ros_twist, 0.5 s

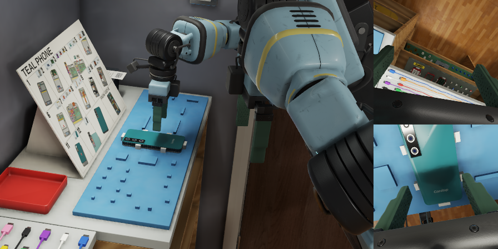R 429 -396 85, 0 0 -100, -25 -97 0, 71. L 330 157 335, 0 0 -100, 0 100 0, 110. Base. Camera 538 923 744, -12 -88 -45, -99 10 7

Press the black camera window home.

right_twist: {linear: {x: -0.176, y: -0.019, z: 0.085}, angular: {x: 0.00, y: 0.00, z: 0.00}}
right_gripper: {position: 0.110}
left_twist: {linear: {x: 0.000, y: 0.000, z: 0.000}, angular: {x: 0.00, y: 0.00, z: 0.00}}
left_gripper: {position: 0.110}
cmd_vel: {linear: {x: 0.000, y: 0.000}, angular: {z: 0.000}}
